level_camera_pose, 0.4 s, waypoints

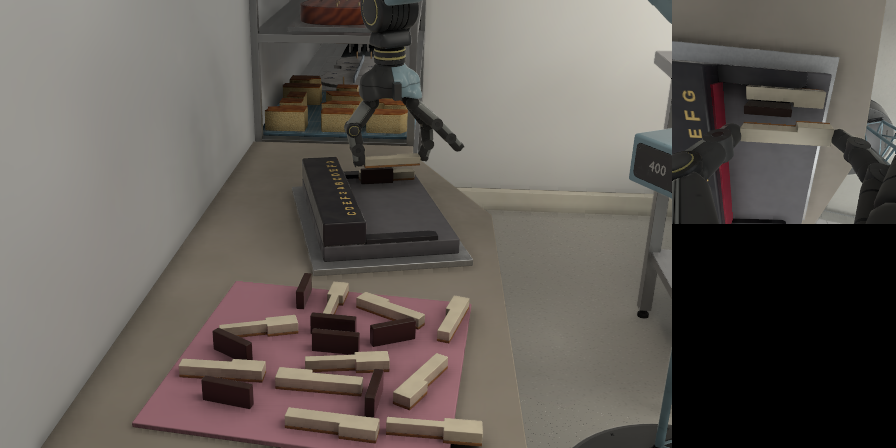R 103 502 1555, 2 100 1, 98 -3 17, 105, tips 0 -62 177, 30 127 155, 0 67 179, -30 127 155. Base. Camera 610, 0 39 92, 100 0 0
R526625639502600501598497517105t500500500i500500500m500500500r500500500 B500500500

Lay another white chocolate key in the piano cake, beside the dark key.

R526627639503600501598497518090t500508500m500490500
